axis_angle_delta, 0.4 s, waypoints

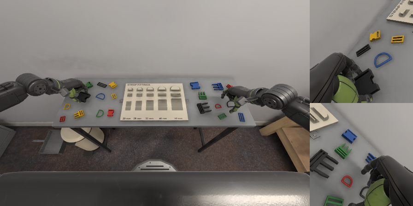R 419 -357 51, -1 1 -100, 98 18 -1, 48, tips 15 4 124, 15 89 125, 6 44 74, -10 40 66, -21 39 60. L 470 377 43, -1 0 -100, -95 32 1, 28, tips 15 -17 124, 14 -76 125, 6 -44 69, -10 -40 61, -21 -40 55. Base. Head 0 57. Camera 91 0 569, 54 0 -84, 0 -100 0

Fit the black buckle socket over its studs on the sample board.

right position: 0.0 0.0 0.0; gripper: 4.7; thumb: 0.0 0.0 0.0; index: 0.0 0.0 -0.1; middle: 0.0 0.0 0.0; little: 0.0 0.0 0.0
left position: -0.4 -9.5 1.1; rotation: 0.00 0.02 1.00 3.7; gripper: 1.3; thumb: 0.1 -2.0 -0.3; index: 0.3 2.1 -0.5; middle: 0.0 0.0 -0.5; ring: 0.0 -0.1 -0.4; little: 0.0 0.0 -0.2
base: 0.0 0.0 0.0
